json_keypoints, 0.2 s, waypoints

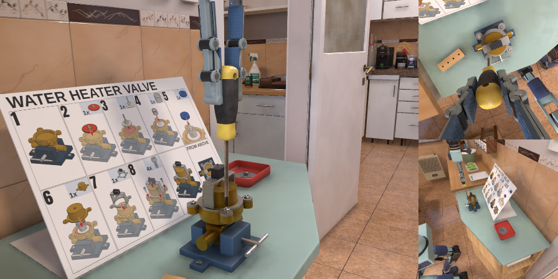R 445 263 1112, 0 0 -100, -25 -97 0, 31. Base. Camera 240 718 1157, 44 -87 -23, -90 -44 -3
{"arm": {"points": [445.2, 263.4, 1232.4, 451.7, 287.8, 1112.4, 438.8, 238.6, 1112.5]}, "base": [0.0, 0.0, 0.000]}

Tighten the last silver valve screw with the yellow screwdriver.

{"arm": {"points": [444.7, 263.7, 1232.4, 439.1, 284.2, 1112.4, 449.6, 243.4, 1112.4]}, "base": [-0.1, 0.0, 0.000]}
